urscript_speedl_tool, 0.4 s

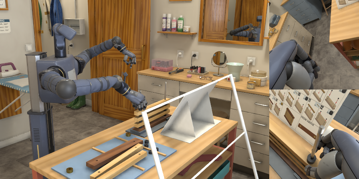R 31 535 1578, 14 90 42, 96 -1 -29, 19, tips 15 23 124, 15 71 126, 6 43 74, -10 40 65, -22 39 58. L -30 413 2176, 3 100 -1, -99 3 17, 0, tips 21 -44 80, 17 -47 124, 6 -44 74, -10 -40 66, -22 -39 60. Base. Camera 687, 0 26 97, 100 0 0

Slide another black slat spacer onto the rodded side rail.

speedl(in_tool([-0.044, 0.000, -0.058, 0.00, 0.00, 0.00]), a=5) # right
rq_move(204) # right
set_thumb([0.000, 0.000, 0.000]) # right
set_index([0.000, 0.000, 0.000]) # right
set_middle([0.000, 0.000, 0.000]) # right
set_ring([0.000, 0.000, 0.003]) # right
set_little([0.000, 0.000, 0.000]) # right
speedl(in_tool([0.000, 0.000, 0.000, 0.00, 0.00, 0.00]), a=5) # left
rq_move(255) # left
set_thumb([0.000, 0.000, 0.000]) # left
set_index([0.000, 0.000, 0.000]) # left
set_middle([0.000, 0.000, 0.000]) # left
set_ring([0.000, 0.000, 0.000]) # left
set_little([0.000, 0.000, 0.000]) # left
set_base([0.000, 0.000, 0.000])
